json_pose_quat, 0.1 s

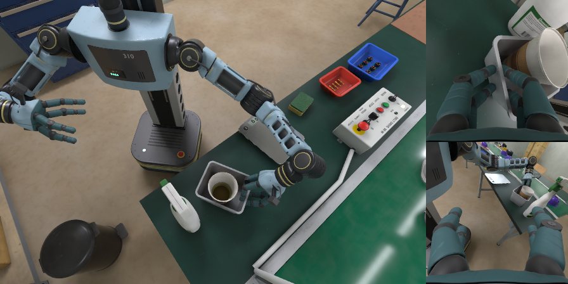R 370 -53 219, -20 90 -39, 89 33 30, 112, tips 19 -66 131, 19 66 131, -19 66 131, -19 -66 131. L 490 468 58, 29 -61 -74, -46 -76 45, 1, tips 19 9 131, 19 -9 131, -19 -8 131, -19 8 131. Camera 650 366 723, -46 -4 -89, -11 99 2
{"right": {"position": [0.370, -0.053, 0.219], "rotation": [0.369, -0.406, -0.727, -0.412], "gripper": 0.112, "thumb": [0.019, -0.066, 0.131], "index": [0.019, 0.066, 0.131], "middle": [-0.019, 0.066, 0.131], "ring": [-0.019, -0.066, 0.131]}, "left": {"position": [0.490, 0.468, 0.058], "rotation": [0.292, 0.914, -0.183, 0.215], "gripper": 0.001, "thumb": [0.019, 0.009, 0.131], "index": [0.019, -0.009, 0.131], "middle": [-0.019, -0.008, 0.131], "ring": [-0.019, 0.008, 0.131]}}

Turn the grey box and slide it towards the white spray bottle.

{"right": {"rotation": [0.370, -0.406, -0.727, -0.412]}, "left": {"position": [0.496, 0.444, 0.059], "rotation": [0.307, 0.898, -0.246, 0.195], "gripper": 0.000, "thumb": [0.019, 0.006, 0.129], "index": [0.019, -0.003, 0.129], "middle": [-0.019, -0.002, 0.129], "ring": [-0.019, 0.001, 0.129]}}
